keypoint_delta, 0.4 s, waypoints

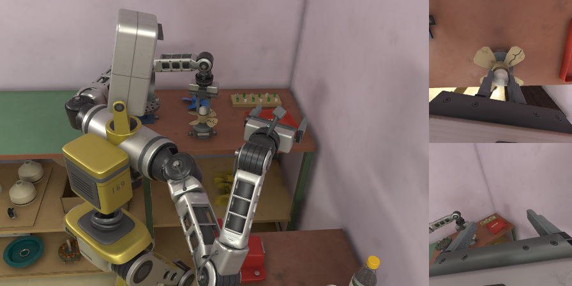R 194 559 852, 40 7 91, 91 1 -40, 110. L -6 883 1375, 0 100 0, 99 0 -17, 31. Base. Camera 1006, 3 61 79, 100 -5 0

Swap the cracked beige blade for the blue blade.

R500500500 L501498500466500521534500479 B500500500
